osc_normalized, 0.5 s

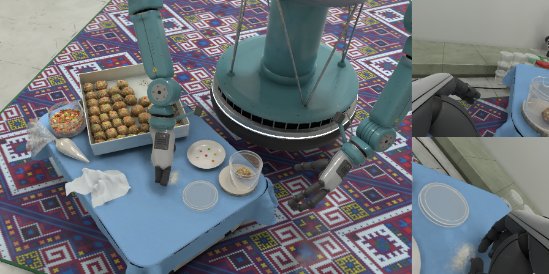R 480 -232 8, -1 -2 -100, 98 18 -1, 3, tips 18 34 106, 19 60 108, 6 44 74. L 428 90 32, 3 -76 -65, -100 -3 0, 96, tips 15 12 123, 21 -106 124, 4 -106 125. Camera 1102 39 851, -67 -18 -72, -28 96 2

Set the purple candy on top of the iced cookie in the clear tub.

[-0.004, -0.002, -0.059, 0.000, -0.011, 0.000, 0.94, 0.000, 0.000, 0.000, 0.000, 0.000, 0.000, 0.000, 0.000, 0.000, 0.000, 0.000, 0.000, 0.000, 0.000, 0.000, -1.00, 0.000, 0.000, 0.000, 0.000, 0.000, 0.000, 0.000, 0.000, 0.000]
